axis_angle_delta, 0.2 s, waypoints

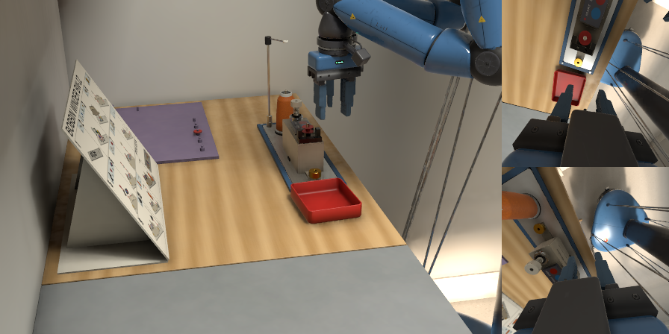R 326 -14 951, 0 0 -100, -94 -34 0, 36. L 290 168 991, 0 0 -100, -77 -64 0, 45. Base. Camera -81 1494 1480, 35 -84 -41, -93 -38 -3

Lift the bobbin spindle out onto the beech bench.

right position: -0.1 0.0 0.0; rotation: -0.28 -0.96 0.05 0.1
left position: -0.1 0.0 0.0; rotation: -0.13 -0.99 0.00 0.1
base: 2.5 -0.6 -4.6
